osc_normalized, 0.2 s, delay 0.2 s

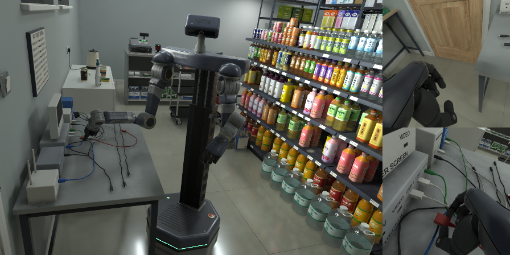R 435 -481 39, 19 -31 -93, -78 -63 4, 7, tips 19 31 107, 18 62 108, 7 45 62, -10 44 55, -22 42 51. L 439 269 155, 0 -34 -94, -100 0 0, 14, tips 17 -27 107, 17 -68 108, 6 -44 74, -10 -40 66, -22 -39 59. Base. Camera 1469 668 752, -84 -39 -37, -46 88 10

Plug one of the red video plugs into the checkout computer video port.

[0.102, -0.102, -0.024, 0.009, -0.004, 0.090, 1.00, 0.000, 0.000, 0.000, 0.000, 0.000, 0.000, 0.000, 0.000, 0.000, 0.000, 0.000, 0.000, 0.000, 0.000, 0.000, 0.000, 0.000, 0.000, 0.000, 0.000, 0.000, 0.70, 0.000, 0.000, 0.000, 0.000, 0.000, 0.000, 0.000, 0.000, 0.000, 0.000, 0.000, 0.000, 0.000, 0.000, 0.000, 0.000, 0.000, 0.000]
